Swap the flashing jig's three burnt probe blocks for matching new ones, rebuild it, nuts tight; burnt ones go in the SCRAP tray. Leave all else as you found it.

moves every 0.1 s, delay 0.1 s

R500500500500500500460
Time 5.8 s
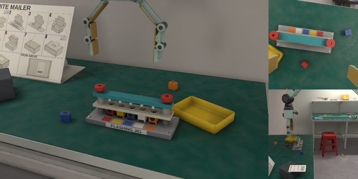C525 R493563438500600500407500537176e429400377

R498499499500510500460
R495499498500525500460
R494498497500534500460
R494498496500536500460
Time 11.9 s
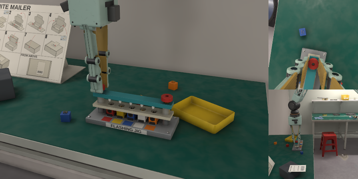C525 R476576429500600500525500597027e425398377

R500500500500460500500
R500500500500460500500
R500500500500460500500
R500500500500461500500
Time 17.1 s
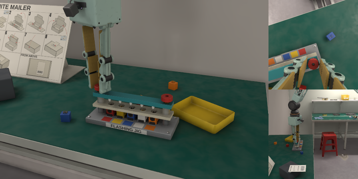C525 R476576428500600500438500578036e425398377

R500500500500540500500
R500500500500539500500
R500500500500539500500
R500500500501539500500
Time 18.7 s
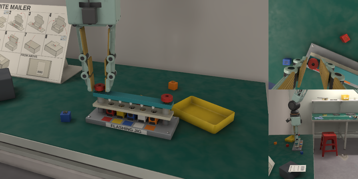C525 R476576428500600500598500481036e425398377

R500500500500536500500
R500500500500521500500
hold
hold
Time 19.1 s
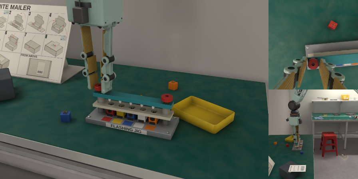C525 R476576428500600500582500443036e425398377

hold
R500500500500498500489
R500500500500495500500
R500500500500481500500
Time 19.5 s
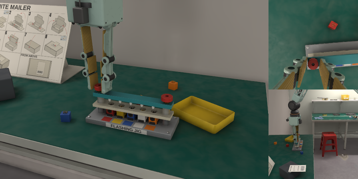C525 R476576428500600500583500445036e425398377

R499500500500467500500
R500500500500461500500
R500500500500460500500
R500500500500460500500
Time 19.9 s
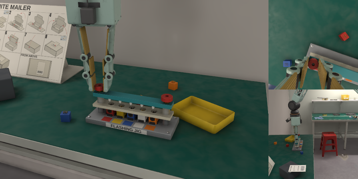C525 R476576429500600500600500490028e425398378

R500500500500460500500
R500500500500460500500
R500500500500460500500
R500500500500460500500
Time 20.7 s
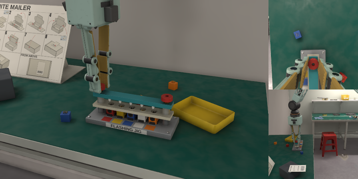C525 R476576429500600500544500590028e425398377

R500500500500461500500
R500500500500461500500
R500500500499460500500
R500500500499460500500
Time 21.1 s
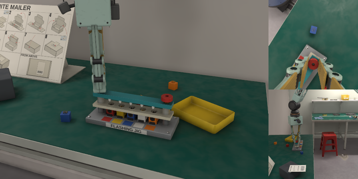C525 R476576429500600500484500599028e425398377

R500500500500461500500
R500500500500461500500
R500500500500460500500
R500500500500460500500
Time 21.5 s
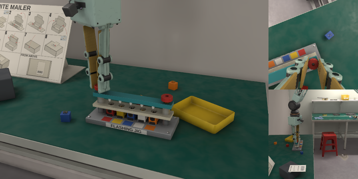C525 R476576429500600500431500572028e425398377

R500500500500461500500
R500500500500461500500
R500500500500460500500
R500500500500460500500
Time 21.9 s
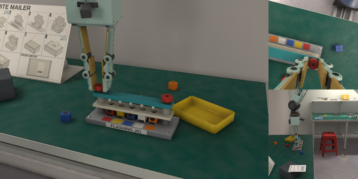C525 R476576429500600500402500520028e425398377

R500500500500461500500
R500500500500461500500
R500500500500460500500
R500500500500460500500
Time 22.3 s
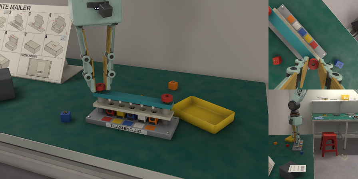C525 R476576429500600500408500460028e425398377

R500500500500461500500
R500500500500461500500
R500500500500460500500
R500500500500460500500
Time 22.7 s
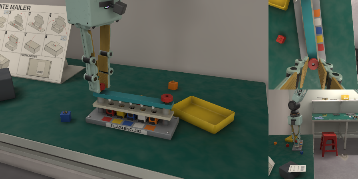C525 R476576429500600500447500415028e425398377

R500500500500461500500
R500500500500461500500
R500500500500460500500
R500500500500460500500
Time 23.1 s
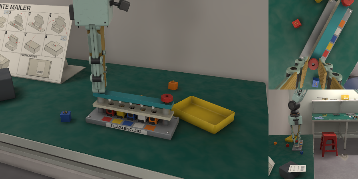C525 R476576429500600500505500400028e425398377

R500500500500461500500
R500500500500465500500
R500500500500479500500
R500500500500493500500
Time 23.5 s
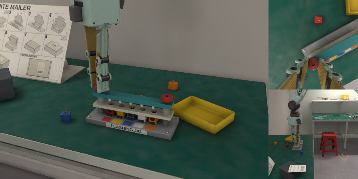C525 R476576429500600500556500417028e425398377

hold
hold
R500500500500502500508
R500500500500505500500
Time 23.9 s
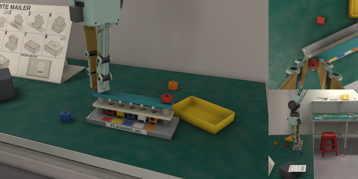C525 R476576429500600500558500419028e425398377

R500500500500519500500
R500500500500533500500
R500500500500540500500
R500500500500540500500
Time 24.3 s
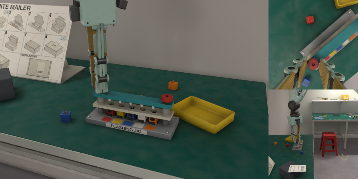C525 R476576429500600500526500404036e425398377

R500500500500540500500
R500500500500540500500
R500500500500539500500
R500500500500539500500
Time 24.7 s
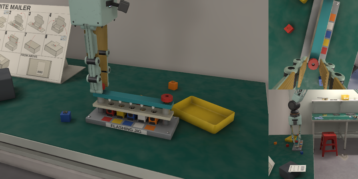C525 R476576429500600500466500406036e425398377

R500500500500540500500
R500500500500539500500
R500500500500539500500
R500500500500539500500
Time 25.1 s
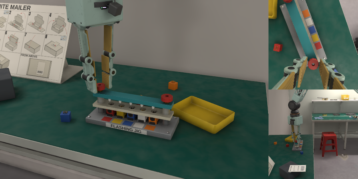C525 R476576429500600500418500442036e425398377

R500500500500539500500
R500499500500540500500
R499500500500540500500
R499500500500539500500
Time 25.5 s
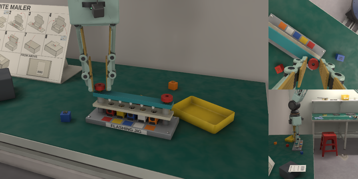C525 R476576429500600500400500499036e425398377

R500500500500539500500
R500500500500540500500
R500500500500540500500
R500500500500539500500
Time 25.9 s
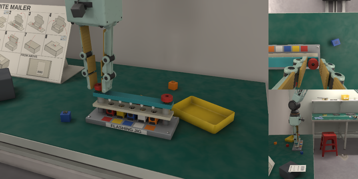C525 R476576429500600500418500557036e425398377

R500500500500539500500
R500500500500539500500
R500500500500539501500
R500500500500540501500
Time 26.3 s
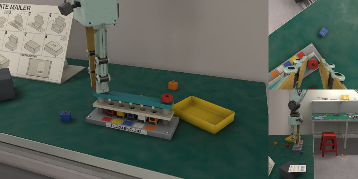C525 R476576429500600500464500593036e425398377

R500500500500540500500
R500500500500539500500
R500500500500539500500
R501500500500540500500
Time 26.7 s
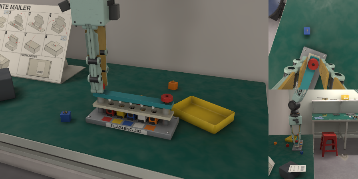C525 R476576429500600500524500597036e425398377

R500500500500540500500
R500500500500539500500
R500500500500539500500
R500500500500539500500
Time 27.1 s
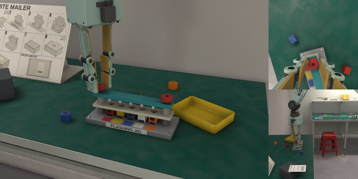C525 R476576429500600500575500566036e425398377

R500500500500540500500
R500500500500540500500
R500500500500539500500
R500500500500539500500
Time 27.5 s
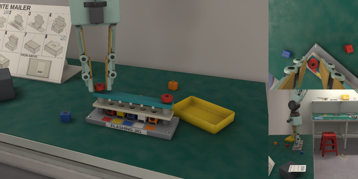C525 R476576429500600500599500512036e425398377

R500500500500540500500
R500500500500540500500
R500500500500535500500
R500500500500521500500
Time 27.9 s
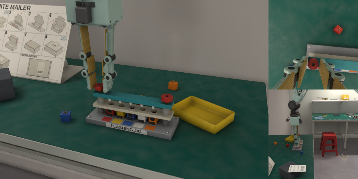C525 R476576429500600500588500453036e425398377

hold
hold
R500500500500499500489
R500500500500499500500
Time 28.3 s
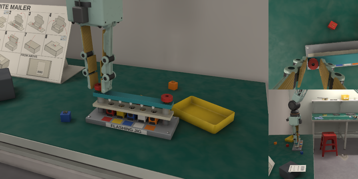C525 R476576429500600500582500443036e425398377

R500500500500495500500
R500500500500481500500
R500500500500466500500
R500500500500460500500
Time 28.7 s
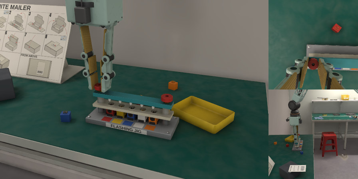C525 R476576429500600500592500461028e425398377

R500500500500460500500
R500500500500460500500
R500500500500460500500
R500500500500461500500
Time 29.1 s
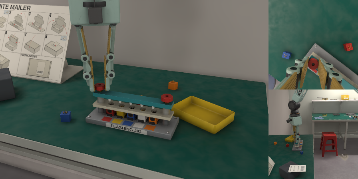C525 R476576429500600500598500521028e425398377

R500500500500461500500
R500500500500460500500
R500500500500460500500
R500500500500461500500
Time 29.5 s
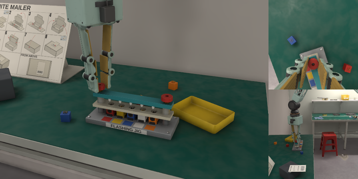C525 R476576429500600500568500573028e425398377

R500500500500461500500
R500500500500460500500
R500500500500460500500
R500500500500461500500
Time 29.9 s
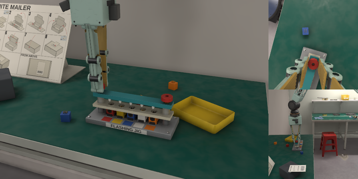C525 R476576429500600500514500599028e425398377

R500500500500461500500
R500500500500460500500
R500500500500460500500
R500500500500461500500
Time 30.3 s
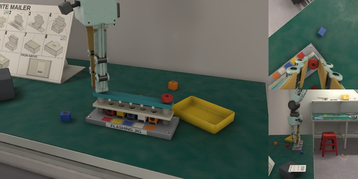C525 R476576429500600500455500589028e425398377

R500500500500461500500
R500500500500460500500
R500500500500460500500
R500500500500461500500
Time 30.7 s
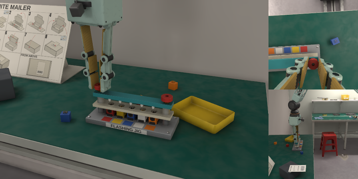C525 R476576429500600500412500548028e425398377

R500500500500461500500
R500500500500460500500
R500500500500460501500
R500500500500461501500
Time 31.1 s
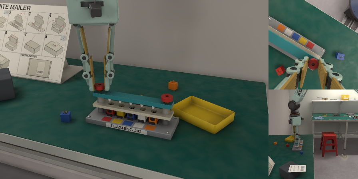C525 R476576429500600500401500489028e425398377

R500500500500461500500
R500500500500460500500
R500500500500460500500
R500500500500460500500
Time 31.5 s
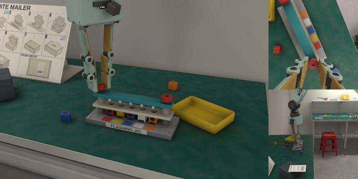C525 R476576429500600500424500435028e425398377

R500500500500461500500
R500499500500461500500
R500499500500460500500
R500498500500460500500
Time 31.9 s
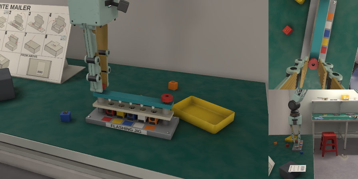C525 R476576429500600500475500403028e425398377

R500497500500461500500
R500497500500461500500
R500496500500460500500
R500496500500464500500
